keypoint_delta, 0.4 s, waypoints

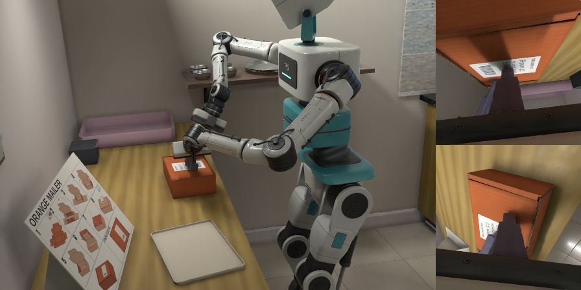R -126 668 1738, -44 82 -37, 84 52 14, 0. L -143 665 1661, -18 64 75, -97 0 -24, 0. Base. Camera 1554, -2 34 94, 100 5 0

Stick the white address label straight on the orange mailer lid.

R498504499500500502500500501 L534504510502502500502502500 B500500500
